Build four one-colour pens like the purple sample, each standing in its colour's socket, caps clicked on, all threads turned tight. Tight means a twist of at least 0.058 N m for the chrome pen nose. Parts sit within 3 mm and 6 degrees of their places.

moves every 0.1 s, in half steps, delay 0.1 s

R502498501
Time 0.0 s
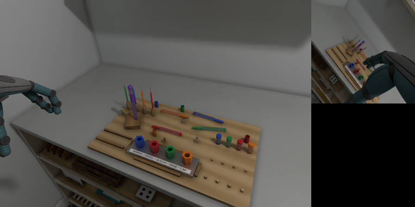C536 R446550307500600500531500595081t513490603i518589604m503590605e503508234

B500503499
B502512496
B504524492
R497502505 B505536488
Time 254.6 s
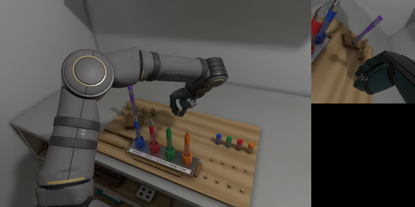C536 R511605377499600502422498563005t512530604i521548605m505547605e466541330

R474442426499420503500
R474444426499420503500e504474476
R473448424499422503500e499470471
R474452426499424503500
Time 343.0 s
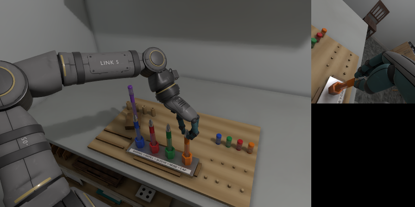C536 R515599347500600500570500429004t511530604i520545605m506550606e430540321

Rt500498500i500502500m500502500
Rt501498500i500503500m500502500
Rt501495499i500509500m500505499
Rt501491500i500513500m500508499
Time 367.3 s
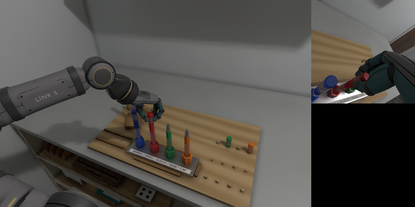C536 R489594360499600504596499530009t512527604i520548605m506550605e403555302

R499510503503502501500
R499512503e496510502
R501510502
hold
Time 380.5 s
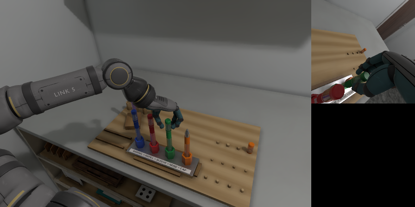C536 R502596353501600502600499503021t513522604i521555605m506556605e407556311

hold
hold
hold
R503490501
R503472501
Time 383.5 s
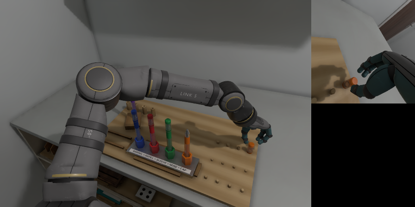C536 R567620355500600500600500504027t513519604i520559605m506559605e467552337

hold
R499498498
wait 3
R498518501
R498536501
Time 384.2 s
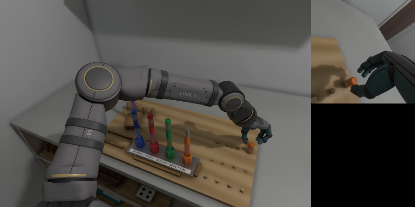C536 R567620355500600500600500504027t513519604i520559605m506559605e467551337

R500548500
R500544500
R502528499
hold
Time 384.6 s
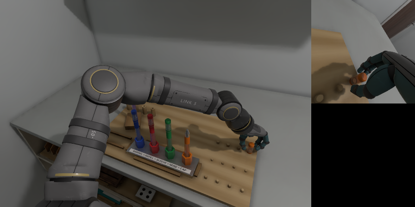C536 R567629355500600500600500504027t513519604i520559605m506559605e468554338

hold
hold
Rt500505500i500495500m500495500
hold
R500500500t500505500i500494500
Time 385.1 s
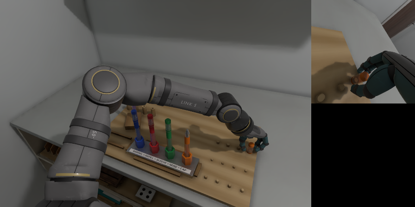C536 R567629355500600500600500504023t513521604i520557606m506557605e468554338

Rt500504500i500494500m500495500
Rt500504500i500494500m500495500
Rt500504500i500494500
Rt500499500i500499500m500495500
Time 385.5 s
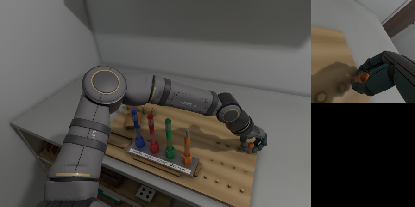C536 R567629355500600500600500504013t513526605i520551606m506552605e468554338

Rt500504499i499497499m500499499
Rt501510497i499494498m500496498
Rt501515495i498492497m499495497
R500490500t501512497i499494498m499496498
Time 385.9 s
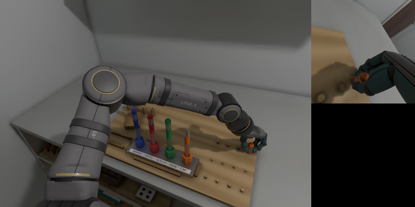C536 R567629355500600500600500504010t513527604i520550606m506551605e468554338

R500470500t501511497i499493498m499495498
R488450499t501511497m500494498
R469434496499502498500
R446428491t501512496
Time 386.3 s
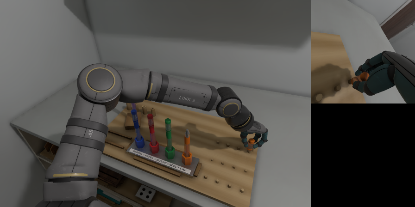C536 R565623355500600500600500504009t513528604i521549606m505550605e467553338

R429426488499500498500t502513496i498493497m500494497
R418428488t502515495i498492497m500493497
R412430486
R410432485
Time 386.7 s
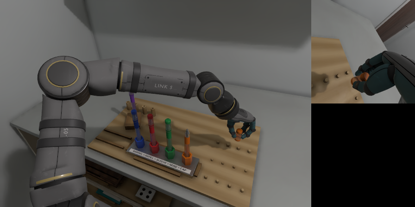C536 R550607352502600500600498504009t513528604i521549605m505550605e448544332

R407436484499500498500
R405438485e399504459
R405442485
R406446487
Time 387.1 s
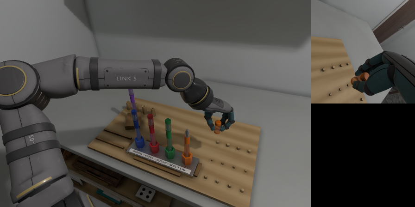C536 R532596350503600500600497504009t513528604i521549605m505550605e430543324

R408450486
R420462488499502498500
R439478490
R463492494
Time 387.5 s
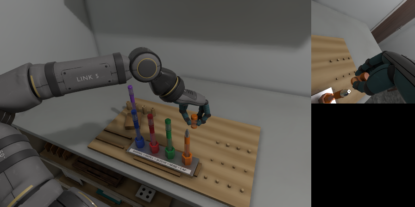C536 R518589347504600500600496504009t513528604i521549605m505550605e418546317

R483498497
hold
hold
hold
hold
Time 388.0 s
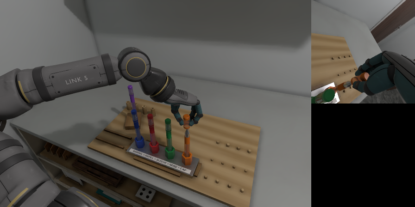C536 R514588347504600500600496503009t513528604i521549605m505550605e414548314

hold
R504500500
hold
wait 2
R504512498500500504500t503518493i497490496m499491496
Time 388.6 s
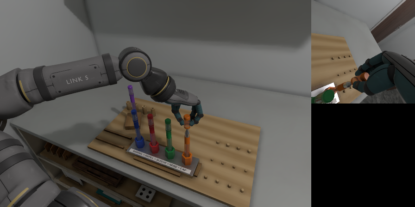C536 R515588347504600500600496503009t513528604i521549605m505550605e414548315

R505524497501500506500t503520492m499490495e507496505
R505530497i497489496e505500506
R504530500
R503528501
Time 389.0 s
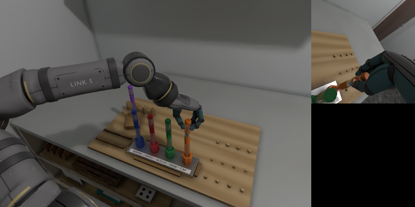C536 R515593347501600500600499503009t513528604i520549606m505550605e415548315

R502526499
R502520499
R501514502
R501512502
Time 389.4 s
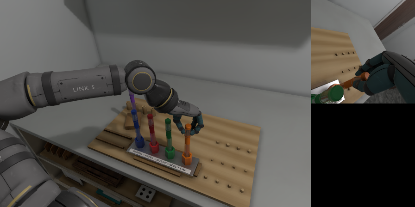C536 R515596347501600500600499503008t513528604i520549606m505550605e415548316

R502514499
R502514499
R502516499
hold
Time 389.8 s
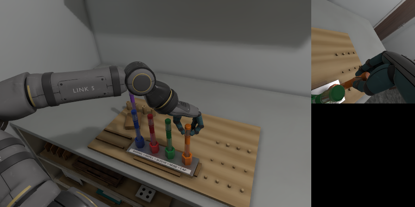C536 R515597347502600500600498503008t513528604i520549605m505550604e415548316

R502512499t501520492
R502508499
R502502499
R502498499
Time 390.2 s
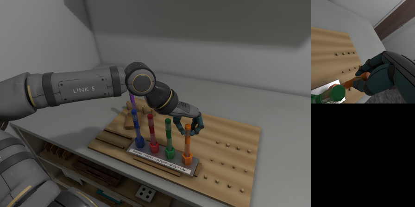C536 R515597347502600500600498503008t513528604i519548605m505550604e415548316

R502494499
R500490500
R500488500
R503490501
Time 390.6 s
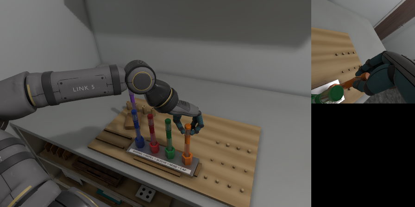C536 R515596347501600500600499503008t513528604i519548605m505550605e415548315

hold
Rt500520492
hold
hold
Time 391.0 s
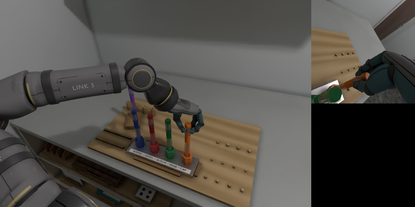C536 R515595347501600500600499503008t513528604i519548605m505550605e415548315

hold
R500506500498498501500
R501510502
R501512502
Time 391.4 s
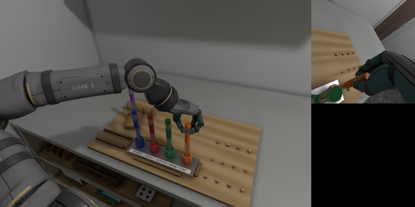C536 R515596347501600499600499504008t512528604i519548605m505550605e415548315

R503510501
hold
R502504499
hold
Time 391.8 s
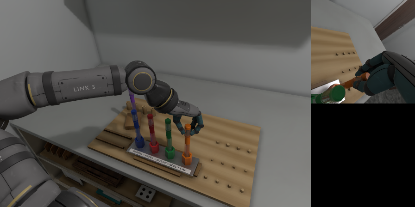C536 R515597347501600499600499504008t512528604i519548605m505550605e415548315

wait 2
Rt500510497i499495498m500495498
Rt500499500i500499500m500499500
Ri500501500m500501500
Rt500499500i500502500m500502500
Rt500499500i500503500m500503500
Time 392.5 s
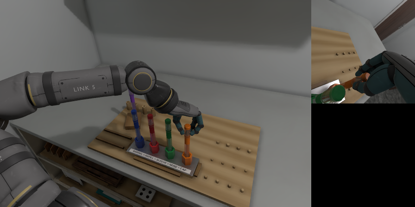C536 R515597347501600499600499504012t512526604i520549606m504551605e415548315

Rt500498500i500503500m500503500
Rt500492500i500511500m500510501
Rt500490500i500512500m500511501
Rt501492500m501508500
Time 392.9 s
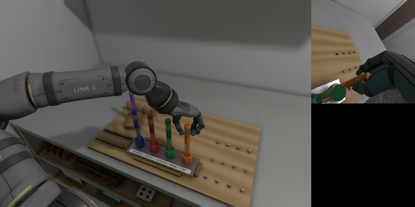C536 R515597347501600499600499504018t512523604i520553606m505555605e415548315

Ri500504500
hold
hold
R503490501
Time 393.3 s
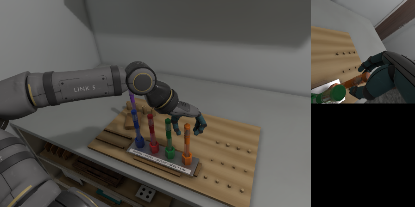C536 R515597347501600499600499504034t513516604i520562606m505563605e415548315

R503472501e499504503
R502450499
R499428498
R496410491
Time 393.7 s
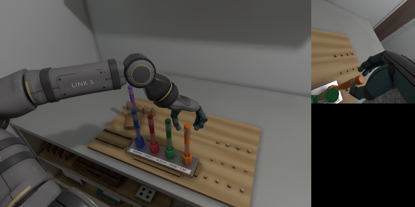C536 R515591347501600499600499504034t513516604i520562606m505563605e415548316

R493398481
R487408470e498490487
R482434460
R481470458
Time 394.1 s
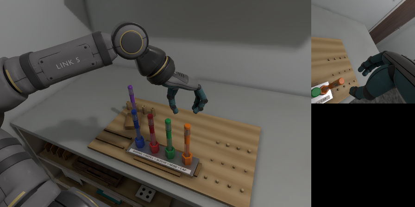C536 R513573343501600500600499504034t513516604i520562606m505563605e415545313

R485502465
R492516479
R498514492
R501506497
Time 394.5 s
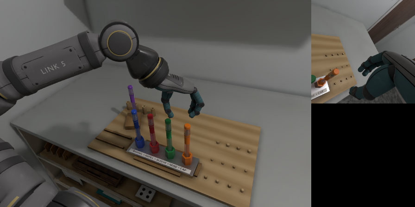C536 R510573337501600500600499504034t513516604i520562606m505563605e412547310

hold
hold
R503500501
hold
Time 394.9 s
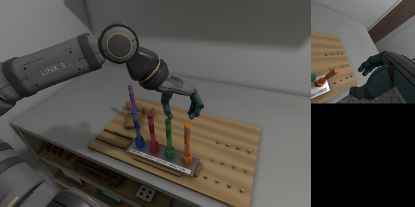C536 R510573337501600499600499504034t513516604i520562606m505563605e412547309

hold
hold
hold
hold
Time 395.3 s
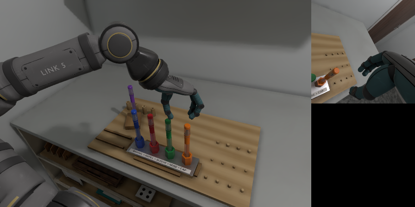C536 R510573337501600499600499504034t513516604i520562606m505563605e412547309

done
